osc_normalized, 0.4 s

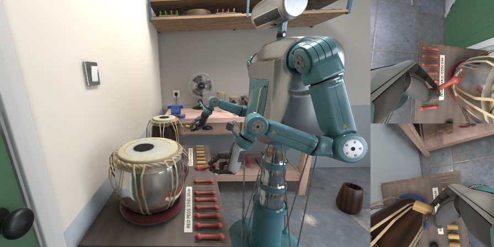R 422 -272 176, 80 45 -40, -21 -42 -89, 9, tips 16 30 124, 16 64 125, 7 44 63. L 362 253 185, 74 -49 -46, 15 -55 82, 1, tips 15 -34 124, 16 -55 125, 6 -45 63. Base. Camera 449 854 526, 1 -96 -27, -100 -1 -3

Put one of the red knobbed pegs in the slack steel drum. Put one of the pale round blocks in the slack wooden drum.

[0.137, 0.131, 0.039, 0.336, -0.161, -0.188, 1.00, 0.000, 0.000, 0.000, 0.000, 0.000, 0.000, 0.000, 0.000, 0.000, 0.138, 0.145, 0.064, -0.394, -0.126, 0.209, 1.00, 0.000, 0.000, 0.000, 0.000, 0.000, 0.000, 0.000, 0.000, 0.000, 0.000, 0.000, 0.000]
